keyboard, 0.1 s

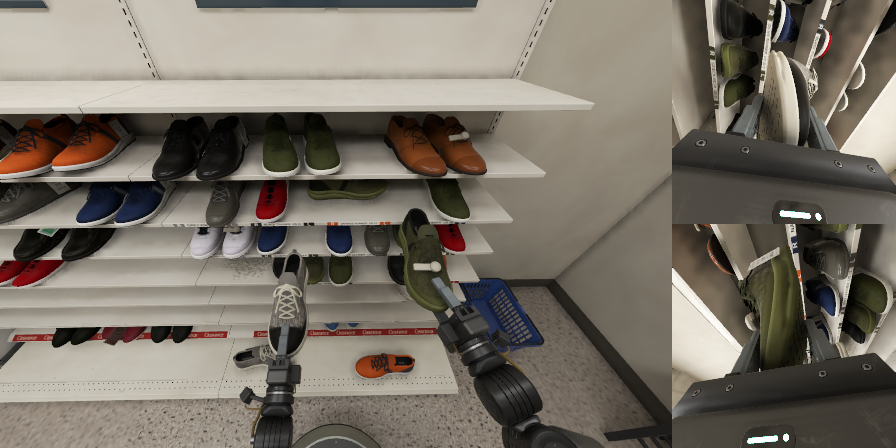R 231 475 290, -31 -3 95, -1 100 3, 55. L -135 634 255, -2 -8 100, 0 -100 -8, 53. Base. Head 0 42. Camera 1529, 0 67 74, 100 0 0

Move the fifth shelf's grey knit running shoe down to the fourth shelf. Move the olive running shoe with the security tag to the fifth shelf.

R> a27 x10 L> a24 s1 x10
